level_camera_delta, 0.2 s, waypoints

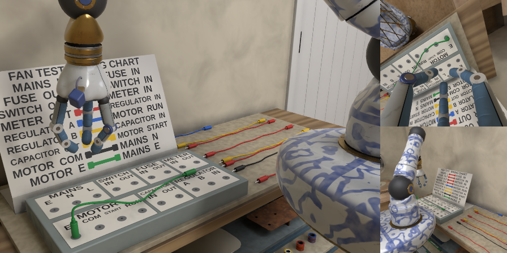R -189 253 622, -9 99 6, -92 -11 37, 27, tips 0 -21 147, 19 11 147, -19 11 147. Base. Camera 461, 0 34 94, 100 0 0

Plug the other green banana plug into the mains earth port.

R510490510500500500499i500500500m499500500 B500500500
